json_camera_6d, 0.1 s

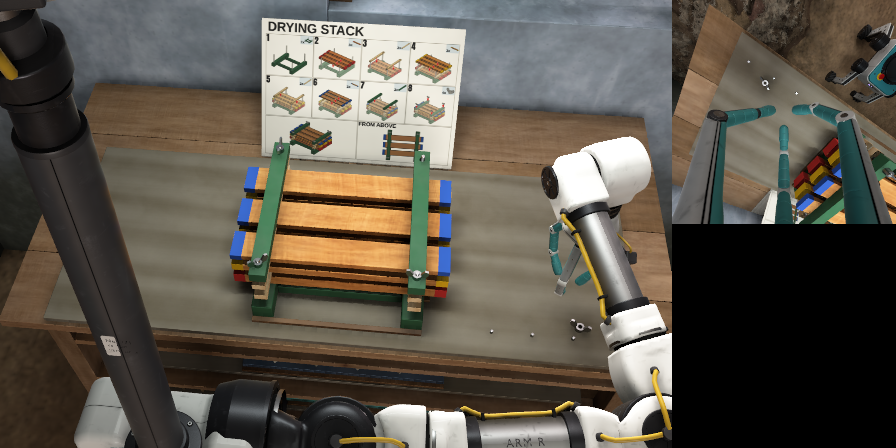R 394 95 1322, 0 60 80, -100 -4 3, 30, tips 0 -21 200, 18 10 200, -18 10 200. Base. Camera 1302, -1 -59 -81
{"arm": {"position": [0.394, 0.095, 1.322], "rotation": [-0.048, 0.801, -0.596, -0.999, -0.037, 0.031], "gripper": 0.030, "thumb": [0.000, -0.021, 0.200], "index": [0.018, 0.010, 0.200], "middle": [-0.018, 0.010, 0.200]}, "base": [0.000, 0.000, 0.000]}

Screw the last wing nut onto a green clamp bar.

{"arm": {"position": [0.430, 0.118, 1.348], "rotation": [0.369, 0.744, -0.556, -0.929, 0.304, -0.210], "gripper": 0.030, "thumb": [0.000, -0.022, 0.200], "index": [0.019, 0.010, 0.200], "middle": [-0.019, 0.010, 0.200]}, "base": [0.000, 0.000, 0.000]}
